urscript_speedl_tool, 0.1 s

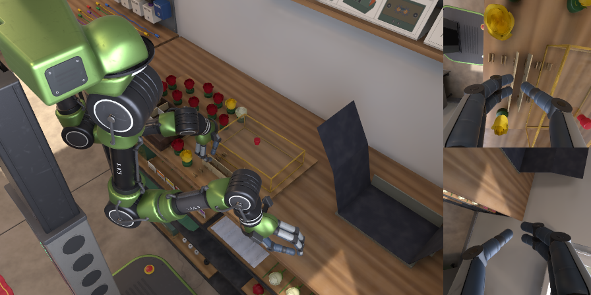R 155 917 546, 76 61 -21, 59 -79 -15, 13, tips 0 -15 146, 12 14 146, -12 14 147. L -73 1060 1021, 6 100 6, 68 -9 73, 12, tips 0 15 145, 12 -15 147, -12 -14 146. Base. Camera 1164, -2 71 70, 100 3 0

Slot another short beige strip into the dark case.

speedl(in_tool([-0.001, 0.000, 0.003, 0.00, 0.00, 0.00]), a=5) # right
rq_move(230) # right
set_thumb([0.000, 0.000, 0.000]) # right
set_index([0.000, 0.000, 0.000]) # right
set_middle([0.000, 0.000, 0.000]) # right
speedl(in_tool([-0.038, -0.020, 0.074, 0.02, 0.00, 0.12]), a=5) # left
rq_move(230) # left
set_thumb([0.000, 0.000, 0.000]) # left
set_index([0.000, 0.000, 0.000]) # left
set_middle([0.000, 0.000, 0.000]) # left
set_base([0.000, 0.000, 0.00])
